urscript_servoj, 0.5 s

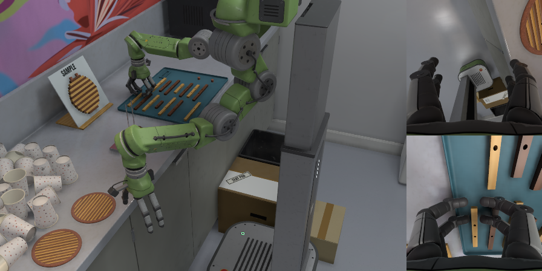R joints -3 39 24 30 143 113 -34, 659 -172 8, 0 0 -100, -100 0 0, 18, tips 18 -17 130, 18 17 131, -18 17 130, -18 -17 131. L joints 62 -32 80 60 127 139 -145, 251 517 43, 0 0 -100, 87 -50 0, 126, tips 18 74 147, 18 -74 147, -18 -74 147, -18 74 147. Torso joints 775. Base. Camera -308 1288 940, 34 -75 -56, -92 -40 -3
servoj([-0.0454, 0.6777, 0.4160, 0.5152, 2.4937, 1.9667, -0.5990]) # right
rq_move(218) # right
set_thumb([0.018, -0.017, 0.130]) # right
set_index([0.018, 0.017, 0.131]) # right
set_middle([-0.018, 0.017, 0.130]) # right
set_ring([-0.018, -0.017, 0.131]) # right
servoj([1.0855, -0.5580, 1.4008, 1.0477, 2.2167, 2.4245, -2.5335]) # left
rq_move(0) # left
set_thumb([0.018, 0.074, 0.147]) # left
set_index([0.018, -0.074, 0.147]) # left
set_middle([-0.018, -0.074, 0.147]) # left
set_ring([-0.018, 0.074, 0.147]) # left
set_torso([0.775])
set_base([0.000, 0.000, 0.0000])

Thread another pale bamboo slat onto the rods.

servoj([-0.0447, 0.6733, 0.4199, 0.5183, 2.4929, 1.9679, -0.6004]) # right
rq_move(242) # right
set_thumb([0.018, -0.011, 0.130]) # right
set_index([0.018, 0.010, 0.131]) # right
set_middle([-0.018, 0.012, 0.130]) # right
set_ring([-0.018, -0.010, 0.131]) # right
